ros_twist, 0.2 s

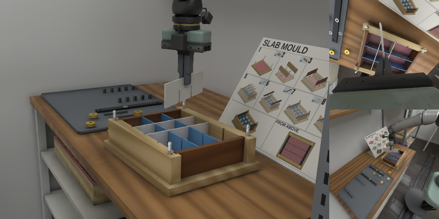R 640 -49 187, 0 0 -100, 49 -87 0, 2. Base. Camera 128 -878 400, 46 84 -29, 88 -48 2

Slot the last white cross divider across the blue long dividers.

twist: {linear: {x: -0.080, y: -0.214, z: -0.019}, angular: {x: 0.00, y: -0.01, z: -1.03}}
gripper: {position: 0.000}
cmd_vel: {linear: {x: 0.000, y: 0.000}, angular: {z: 0.00}}
